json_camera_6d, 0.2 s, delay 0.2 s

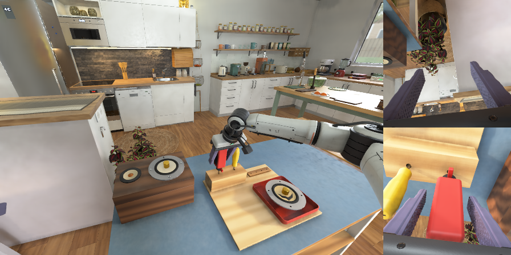R 126 146 689, -12 67 73, -95 14 -29, 72. L -446 177 300, -20 24 95, -97 11 -23, 80. Base. Camera 599, 0 -89 -45
{"right": {"position": [0.126, 0.146, 0.689], "rotation": [0.298, 0.728, -0.617, -0.947, 0.141, -0.290], "gripper": 0.072}, "left": {"position": [-0.446, 0.177, 0.300], "rotation": [0.164, 0.964, -0.211, -0.966, 0.114, -0.231], "gripper": 0.080}, "base": [0.000, 0.000, 0.000]}

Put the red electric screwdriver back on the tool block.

{"right": {"position": [0.130, 0.128, 0.669], "rotation": [0.298, 0.727, -0.618, -0.947, 0.141, -0.290], "gripper": 0.072}, "left": {"position": [-0.446, 0.177, 0.300], "rotation": [0.164, 0.964, -0.211, -0.966, 0.114, -0.231], "gripper": 0.080}, "base": [0.000, 0.000, 0.000]}
